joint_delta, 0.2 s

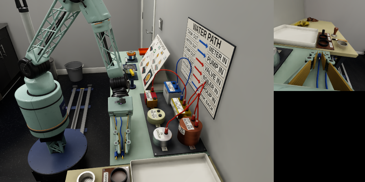R joints 31 41 125 -111 53 -16, 557 -610 26, -2 -86 -50, -100 2 0, 20. Torso joints 31. Camera 554 -1172 701, 10 83 -55, 99 -12 0

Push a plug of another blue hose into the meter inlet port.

R500500500500500500480
